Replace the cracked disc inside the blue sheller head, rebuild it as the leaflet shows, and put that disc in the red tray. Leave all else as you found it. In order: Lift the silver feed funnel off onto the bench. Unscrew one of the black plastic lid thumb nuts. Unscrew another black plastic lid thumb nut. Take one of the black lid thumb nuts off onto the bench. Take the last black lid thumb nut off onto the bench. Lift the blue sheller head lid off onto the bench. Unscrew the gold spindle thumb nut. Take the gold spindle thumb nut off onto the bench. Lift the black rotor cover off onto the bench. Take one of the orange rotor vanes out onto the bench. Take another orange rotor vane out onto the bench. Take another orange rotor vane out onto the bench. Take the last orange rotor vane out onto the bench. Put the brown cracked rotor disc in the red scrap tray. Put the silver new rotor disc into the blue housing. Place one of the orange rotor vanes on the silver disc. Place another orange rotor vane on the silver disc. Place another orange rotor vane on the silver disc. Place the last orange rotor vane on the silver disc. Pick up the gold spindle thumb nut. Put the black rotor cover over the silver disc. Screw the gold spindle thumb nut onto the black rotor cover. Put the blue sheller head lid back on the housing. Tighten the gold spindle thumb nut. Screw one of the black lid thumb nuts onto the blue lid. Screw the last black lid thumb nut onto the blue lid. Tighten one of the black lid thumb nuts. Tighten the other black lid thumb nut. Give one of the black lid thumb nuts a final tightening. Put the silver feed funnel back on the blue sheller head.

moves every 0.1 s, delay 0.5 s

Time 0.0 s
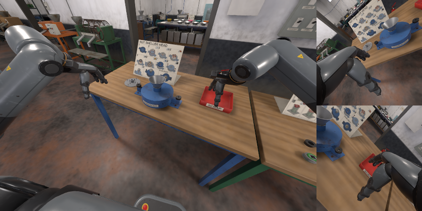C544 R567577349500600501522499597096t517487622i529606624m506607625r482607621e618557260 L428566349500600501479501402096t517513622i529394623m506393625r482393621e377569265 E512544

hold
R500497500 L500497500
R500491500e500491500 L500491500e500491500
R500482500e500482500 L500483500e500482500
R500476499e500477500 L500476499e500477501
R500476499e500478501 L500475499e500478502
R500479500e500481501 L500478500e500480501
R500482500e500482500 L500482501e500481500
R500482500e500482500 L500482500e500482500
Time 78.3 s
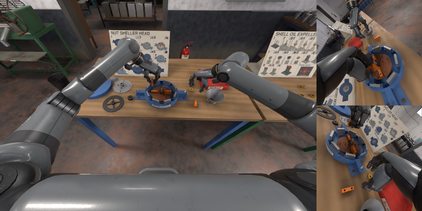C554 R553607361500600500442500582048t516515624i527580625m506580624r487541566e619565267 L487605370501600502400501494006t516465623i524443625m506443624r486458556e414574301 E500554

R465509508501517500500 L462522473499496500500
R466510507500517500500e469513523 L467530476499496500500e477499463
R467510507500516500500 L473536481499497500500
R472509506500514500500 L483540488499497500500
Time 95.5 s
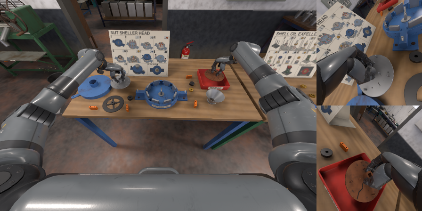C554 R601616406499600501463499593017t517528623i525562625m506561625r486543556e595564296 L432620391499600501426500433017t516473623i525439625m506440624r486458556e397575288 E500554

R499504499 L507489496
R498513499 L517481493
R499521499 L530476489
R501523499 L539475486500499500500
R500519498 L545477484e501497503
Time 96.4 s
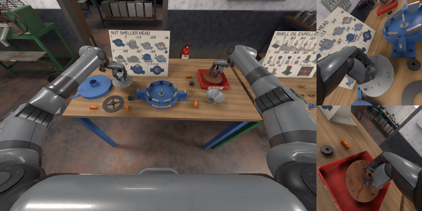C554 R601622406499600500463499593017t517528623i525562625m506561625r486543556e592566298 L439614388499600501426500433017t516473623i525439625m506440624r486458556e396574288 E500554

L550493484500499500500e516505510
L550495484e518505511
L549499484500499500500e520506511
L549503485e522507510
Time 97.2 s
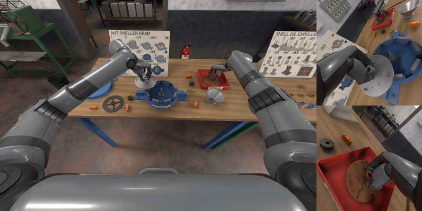C554 R601628407499600501463499593017t517528623i525561625m506561624r486543556e589568300 L481605376499600501428500430017t516473623i525439625m506440624r486458556e405576295 E500554

L503499498
hold
hold
hold
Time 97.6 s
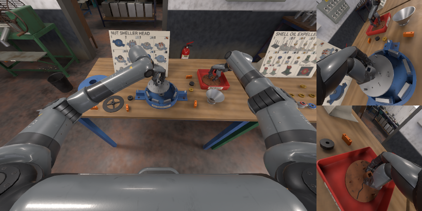C554 R600628407499600501463499593017t517528623i525561625m506561624r486543556e589568300 L500608370499600501429500429017t516473623i525439625m506440624r486458556e414580298 E500554

hold
hold
L500498500
hold
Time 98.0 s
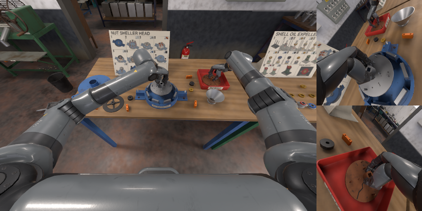C554 R601628407499600501463499593017t517528623i525561625m506561624r486543556e589568300 L503610369499600501429500429017t516473623i525439625m506440624r486458556e416581299 E500554

L501498500
Lt504473491i499518493m500512495r500499500
hold
R500503499t502520493i499489496m500491496
R500502499t501507498i500496499m500497499 L501500499500501499500
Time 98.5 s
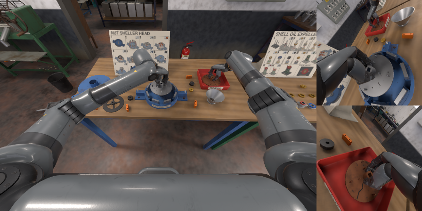C554 R601628407499600501463499593017t517528623i525561625m506561624r486543556e589568300 L503610370499600501429500429017t516473623i525439625m506440624r486458556e416581299 E500554

R500501499t500499500i500501500m500501500 L501504500499503498500
Rt500499500i500501500m500501500 L501507500
R500499499t500498500i500502500m500502500 L501505500
R500491499t500498500i500502500m500502500 L501502499
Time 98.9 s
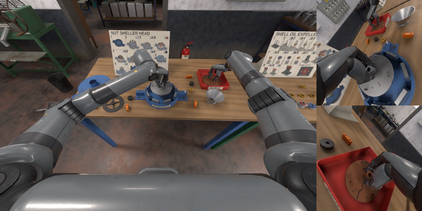C554 R601628407499600501463499593017t517528623i525561625m506561624r486543556e589568300 L503610370499600501429500429017t516473623i525439625m506440625r486457556e416581299 E500554

R499481499t500495500i501507500m500506500r500499502
R493472500500503500500t500491500i501512499m500512500r500499505
R484470502500507500500t500488500i501514499m500514500r500499505 L499497499
R469479506500510500500t500492501r500499505
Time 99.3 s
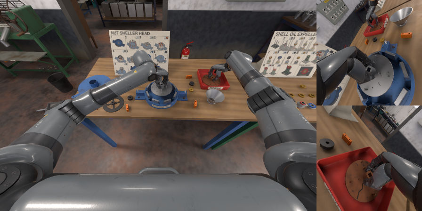C554 R601629407499600501463499593021t517526623i525563625m506563625r486543556e589567300 L504613370501600500428501431017t517473623i525439625m506440625r486457556e416582298 E500554

R455491509500512500500t500497500r500499505
R448501510500513500500i500501500r500499505e491506504
R448506510501514500500e487506507
R450510510501514500500
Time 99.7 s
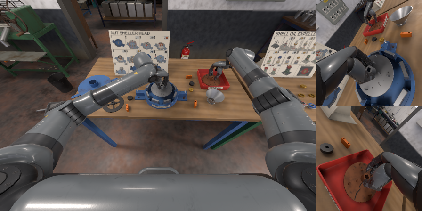C554 R599622407499600500465499594032t517521623i526570625m506569625r487542558e593567298 L504614370501600500428501431017t517473623i525439625m506440625r486457556e416582298 E500554

R454512509500513500500
R463512507500510500500
R475510504501507500500 L500497499
R488505501
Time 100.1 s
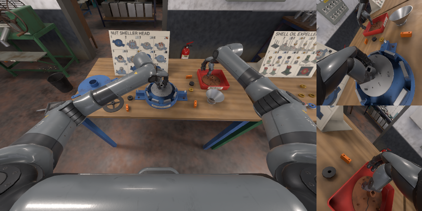C554 R582617411500600500482500598049t517514624i527580624m506579625r487541565e593568297 L504614370501600500428501431017t517473623i525439625m506440625r486457556e416582298 E500554

hold
hold
hold
hold
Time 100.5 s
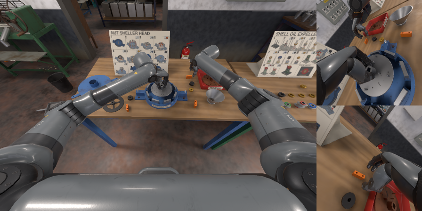C554 R563622415500600500500500600049t517515623i527580624m506579625r487541566e583571302 L504614370501600500428501431017t517473623i525439625m506440625r486457556e417582298 E500554

R500505498500493500500t500503500i500497500m500497500 L500504499
R501511497500487500500t500508500i499492500m500491500 L500512499
R502517498500490500500t500512500i499488500m500488500 L500520499
R501519499t500511500i499489500m500488500 L500522500
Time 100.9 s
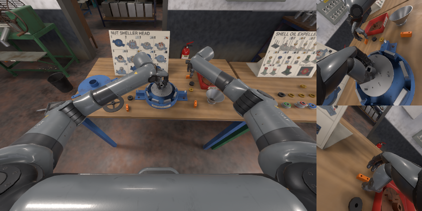C554 R560623415500600501503499600049t517515623i527580624m506579625r487541566e581572302 L504614370501600500428501431017t517473623i525439625m506440625r486457556e416582298 E500554

R499513498500499500500t500510500i499489500m500488500 L500519499
Rt500509500i499489500m500489500 L500512499
Rt500509500i500495500m500494500 L501503499
Rt500503500i500495500m500496500
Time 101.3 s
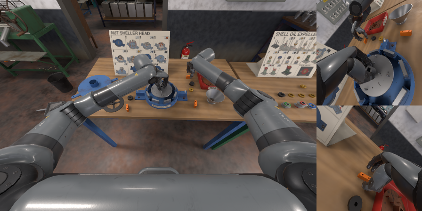C554 R560626415500600501493499600043t517517623i526576624m506576625r487541566e581573302 L504617370501600500428501431017t517473623i525439625m506440625r486457556e417583297 E500554

Rt500499500i500499500
R500499500t501509497i499493498m500493497r500500499
R500495500t502520493i499490496m500490495r500500497
R500490500t503525490i499488495m500488494
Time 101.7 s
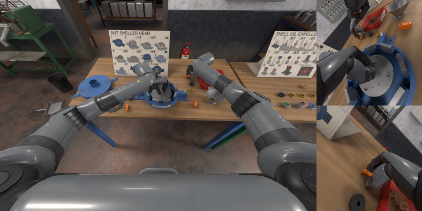C554 R560631415500600501490499599015t517530623i525562625m506561625r487541566e580575302 L504626370501600500428501431017t517473623i525439625m506440625r486457556e417587295 E500554

R500482500m500489494r500500497
R501477500i499487495m500488494r500500497
R500479500
R500484500r500500497
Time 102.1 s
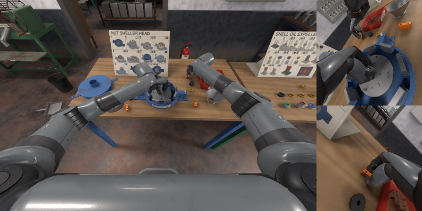C554 R560631415500600501490499599009t517532624i525559625m506557625r487541566e580575302 L504626370501600500428501431017t516473623i525439625m506440625r486457556e418587296 E500554

R500491500t503521492i499488496m500489495
Rt502520493i499489496r500501497
Rt502519493m500490495
Rt502517494i499490496r500501498
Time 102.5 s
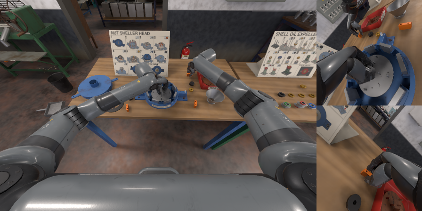C554 R560625415500600501490499599006t517535623i524558624m506557624r487541562e582573302 L504626370501600500428501431017t516473623i525439625m506440625r486457556e417587296 E500554

R498499498t502519493i499489496r500501498 L500502499t503480494i499514495m500510496
R493496492t503525490i499486495m500487494 Lt501493499i500505499m500503499
R487494485500501500500t503526489m500487493 L500500499t500501500i500499500m500499500
R478491477500502501500i499486494e518503489 Lt500501500i500499500m500499500
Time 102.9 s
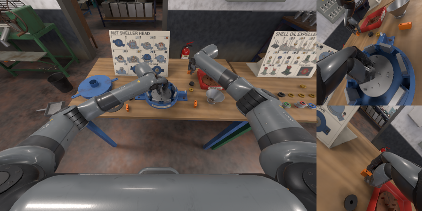C554 R560620415500600501490499599006t517535623i524558625m506557625r487541559e583571302 L504626370501600500428501431017t516473623i525439625m506440625r486457556e417587296 E500554

R470489470500502501500 L500499500t500502500i500498500m500498500
R467488466500502500500t504526489 L499492499t500502500i500498500m500498500
R466489465499503500500 L499482499t500505499i501493499m500493499r500501502
R466490465499503500500 L500472500t501509500i501489500m500487499r500501505
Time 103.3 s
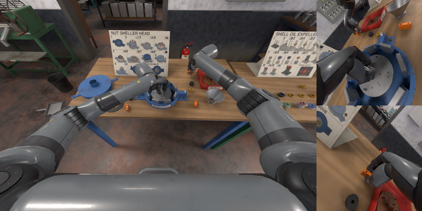C554 R559620414500600501490499599006t517534623i524558625m506556625r486542557e584572301 L504626370501600501428501431018t516473623i525439625m506439625r486457556e418587296 E500554

R464491464499502500500 L499467500t501512500i501485500m500483499r500501505
R465492464499502500500 L491474498500498500500t500507500i501490500m500489500r500501505
R465494464499503500500 L482484496500496500500t500503500m500496500r500501505
R464496464499503500500e496506500 L468493491500493500500r500501504
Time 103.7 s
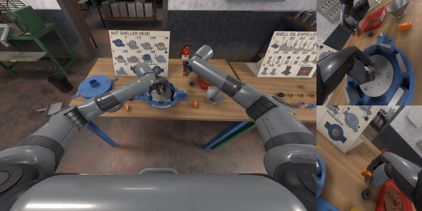C554 R547616402499600502493498600006t516534623i524557624m506556624r486542556e591574296 L504625370501600500428501431023t516476624i525436625m506436625r486457556e417586296 E500554

R465500466499502500500 L456498488500491500500r500501503
R471506472500502500500 L450502487500490500500t500499500e463499473
R479513480 L450504487500490500500
R490518490499501500500 L451505487499489500500
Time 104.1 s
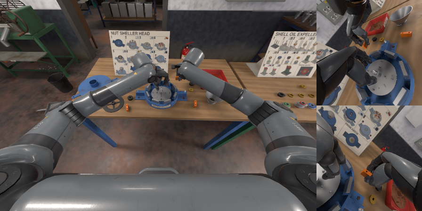C554 R532612386499600502497498600006t517535623i524558624m506556624r486542556e593577293 L502613370501600501428501430049t517486623i526422625m506420624r487458562e415582297 E500554

R497519496 L452506488499489500500
R500512500 L451506488499490501500
R500504500 L450506487500490501500
L451507486500490500500
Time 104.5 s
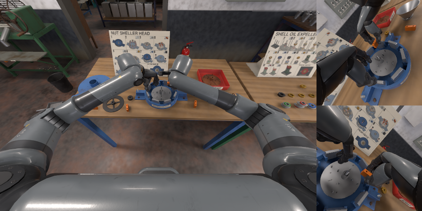C554 R518612372499600502501498600006t517535623i524558624m506556624r486542556e591581293 L485611365501600502438502422050t517487623i526421625m506420624r487460566e402583289 E500554

L451508486499489500500
L452507487499489500500
L451508488500490501500
L450508487500490501500
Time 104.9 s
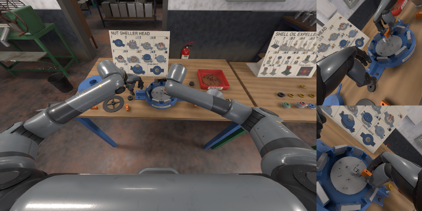C554 R515619370499600501502499600006t517535623i524558624m506556624r486542556e589584292 L463614359501600501451501413049t517486623i526421625m506420624r487460566e388581274 E500554

L450508487500489500500
L451509487500489500500
L452509488499490501500
L452509488499490501500
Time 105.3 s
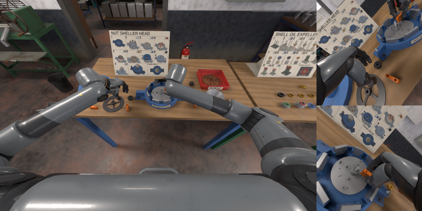C554 R515619370499600501502499600006t517535623i524558624m506556624r486542556e589584292 L442617354501600501466502406049t517486623i526421625m506420624r487460566e379576258 E500554

L455509488500490500500
L463508490500492500500
L475505493500495501500
L488502497500497501500
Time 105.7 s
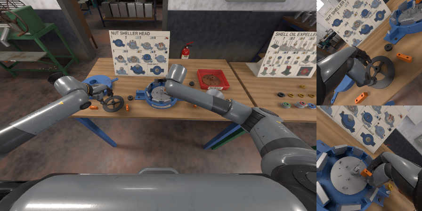C554 R515619370499600501502499600006t517535623i524558624m506556624r486542556e589584292 L420620348501600502481502402049t517486623i526421625m506420624r487460566e373569243 E500554

hold
hold
L500500500
hold
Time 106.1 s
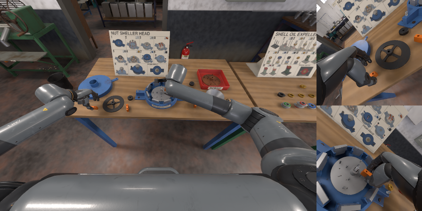C554 R515619370499600501502499600006t517535623i524558624m506556624r486542556e589584292 L401624343500600502494502400049t517486623i526421625m506420624r487460566e372564233 E500554

hold
hold
hold
hold
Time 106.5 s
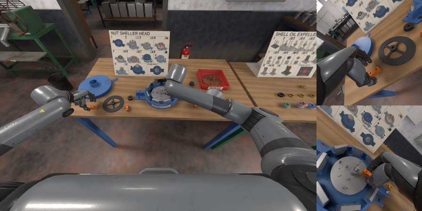C554 R515619370499600501502499600006t517535623i524558624m506556624r486542556e589584292 L397625342500600502497502400049t517486623i526421625m506420624r487460566e372564231 E500554

R500500501 L501501501
hold
L500500500
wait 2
R501505499501498500500 L499507501t500497500i500503500m500503500
R501510499502497500500 L497516502t500492500i499508500m500508500
R501512500 L498519502500501500500t500488500i499512500m500512500
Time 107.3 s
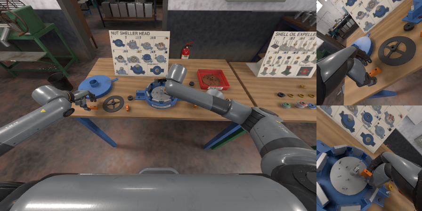C554 R515619370499600501502499600006t517535623i524558624m506556624r486542556e589584292 L398625342500600502497502400049t517486623i526421625m506420624r487460566e372564231 E500554

R501510500 L499517501t500489500i499513500m500512500
R500506500 L500510500t500490500i499513500m500512500
Lt500491500i499506500m500511500
Lt500490500i499507500m500505500
Lt500501500i500503500m500501500
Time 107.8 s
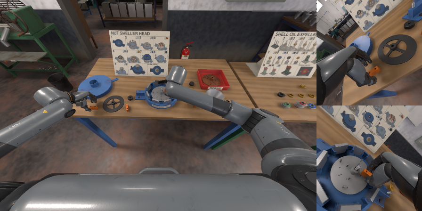C554 R515621370499600502499498600006t517535623i524558624m506556624r486542556e590585291 L397628343500600501497501400043t517483623i526424625m506424625r487460566e372566232 E500554

Lt501493498i499508498m500505498r500500499
Lt502483494i499512496m500510496r500500497
L500496500t503474489i499515494m500513494
L500490500t503474489r500500497
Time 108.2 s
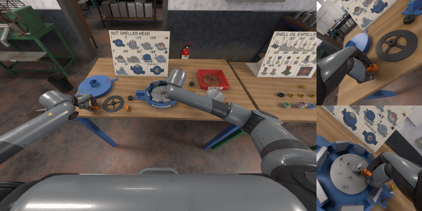C554 R516624370499600503499497600006t517535623i524557624m506556624r486542556e590586290 L397633343500600501496501400015t517470624i525439625m506439625r487460566e373568232 E500554

L500482500i499515494m500512494r500500497e496485500
L500478499t503476490
L500480500t503477491m500511495r500500497
L500485500t503479492i499514495
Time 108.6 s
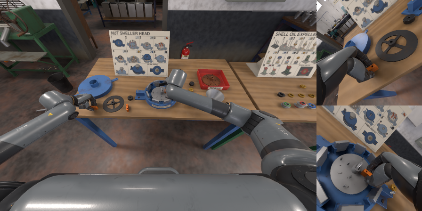C554 R516624370499600502499498600006t517535623i524557624m506556624r486542556e590586290 L397633343500600501496501400008t517467623i524443625m506443624r487460565e373569232 E500554

L500491500t503481493i499512495m500509496r500499497
Lt502483494i499511496
Lt502485495i499510496m500508497r500499498
Lt502486496m500507497r500499498
